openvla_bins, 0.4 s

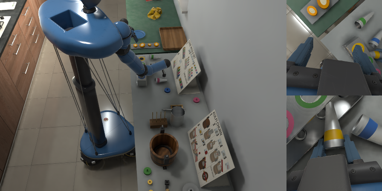R 72 -226 2285, -55 20 81, 59 -60 54, 44. L -94 -521 2275, 31 38 87, 69 54 -48, 94. Base. Camera 1587, 0 -66 -75

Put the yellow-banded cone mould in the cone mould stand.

152 134 109 128 128 128 84 128 128 128 128 128 128 255 128 128 128
